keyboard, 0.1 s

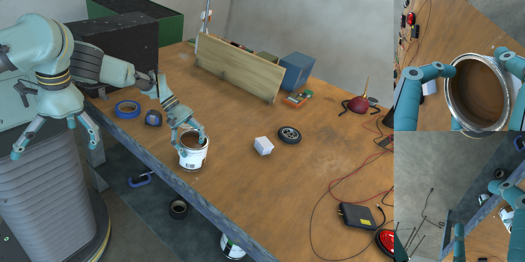R -252 442 460, 0 100 0, 68 0 73, 132, tips 0 -112 126, 48 28 147, -48 28 147. L 75 604 658, 66 61 -45, -74 42 -52, 83, tips 0 63 146, 12 -7 138, -58 -42 145. Camera 722, 7 64 76, 99 -11 0

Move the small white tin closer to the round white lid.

R> x1 L> z38 thumb 0 8 1 index 15 -9 3 middle -5 -1 0
